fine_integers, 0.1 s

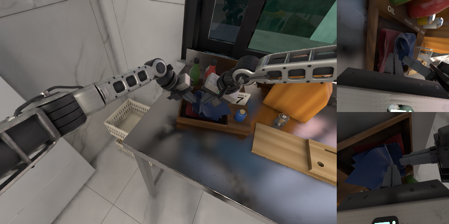R 541 -144 67, 38 31 -87, 27 87 42, 2. L 555 -98 53, 8 -68 -72, -22 -72 66, 2. Base. Head 0 49. Camera 118 0 473, 66 0 -75, 0 -100 0
54050,-14354,6662,4950,27139,5426,173,55480,-9832,5251,23802,-2225,1980,170,0,0,0,12,8509

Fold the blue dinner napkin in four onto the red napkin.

54448,-13035,6168,4905,27163,5185,0,55878,-8424,4443,23716,-2212,1986,143,-20,1,2,35,8503
